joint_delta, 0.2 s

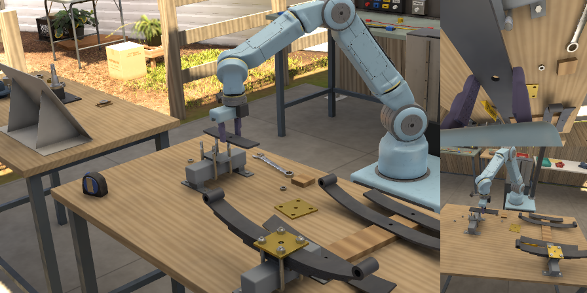R joints 32 27 8 91 -24 73 -133, 526 -234 159, 1 0 -100, -100 2 -1, 44. Torso joints 475. Camera 1645 1115 824, -57 -73 -37, -77 64 -7

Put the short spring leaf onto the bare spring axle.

R536529494446490528446490
